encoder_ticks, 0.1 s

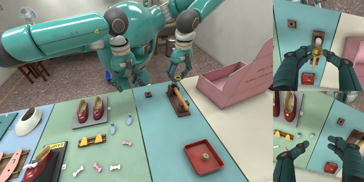R joints 123 89 -69 136 112 -92 -15, 368 -214 181, -1 0 -100, -2 100 0, 50, tips 0 -34 145, 12 33 147, -12 33 146. L joints 147 49 -101 113 -68 70 161, 427 19 140, 0 0 -100, 28 96 0, 19, tips 0 18 145, 12 -19 146, -12 -18 146. Torso joints 309. Base. Camera 727 -362 507, -65 33 -69, 54 84 -10
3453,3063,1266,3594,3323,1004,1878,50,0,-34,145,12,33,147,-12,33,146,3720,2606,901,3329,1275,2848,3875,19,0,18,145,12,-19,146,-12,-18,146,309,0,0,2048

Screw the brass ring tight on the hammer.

3453,3063,1266,3594,3323,1004,1878,50,0,-34,145,12,33,147,-12,33,146,3721,2616,896,3369,1257,2831,3906,4,0,1,138,12,-3,141,-12,-6,142,309,0,0,2048
